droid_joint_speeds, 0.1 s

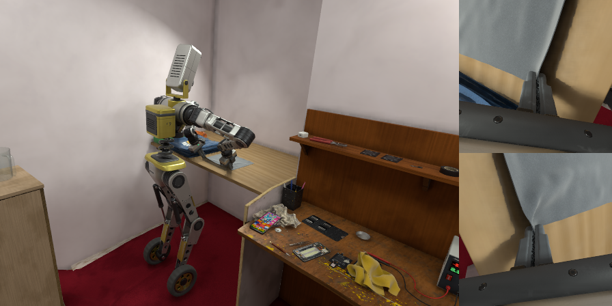R joints 59 77 -107 141 16 -51 -9, 306 -216 851, 48 21 -85, 86 8 50, 2. L joints 84 15 -131 136 26 -85 52, 282 54 850, 51 -11 -85, -86 -8 -50, 2. Torso joints 442. Base. Camera -772 -1416 1492, 63 71 -32, 76 -65 6

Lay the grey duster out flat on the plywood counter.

[-0.04, 0.00, -0.01, 0.03, -0.08, -0.11, 0.04, 1.00, -0.02, -0.07, 0.04, -0.01, 0.20, -0.15, -0.01, 1.00, 0.000, 0.000, 0.000, 0.00]
